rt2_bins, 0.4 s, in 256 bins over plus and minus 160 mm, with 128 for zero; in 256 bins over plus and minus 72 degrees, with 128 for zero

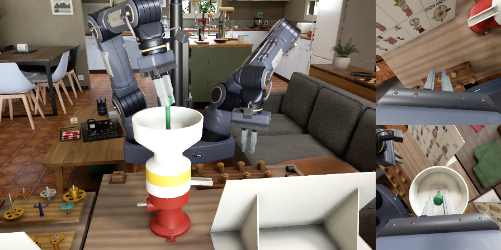R 518 -74 388, 13 23 -97, 87 -49 0, 20. L 442 178 202, 0 0 -100, -50 -86 0, 14. Base. Camera 1280 -121 614, -93 12 -36, 13 99 0

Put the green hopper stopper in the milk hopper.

0 128 128 119 128 128 128 255 128 128 128 128 128 128 223 128 128 128
